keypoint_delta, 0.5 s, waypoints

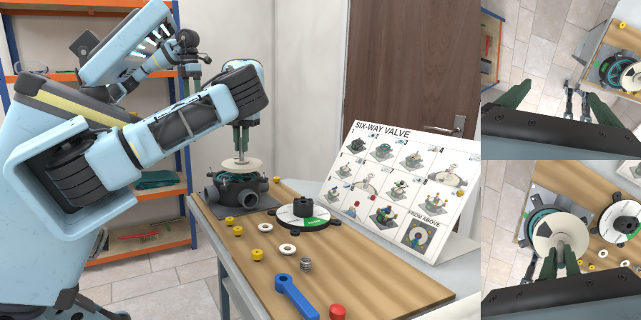R -4 240 978, -1 100 1, 87 1 -49, 16. L -189 96 1249, 0 100 0, 48 0 -88, 110. Base. Camera 442, -1 28 96, 100 3 0

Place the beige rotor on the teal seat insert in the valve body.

R481503522511501488488500510 L500500500
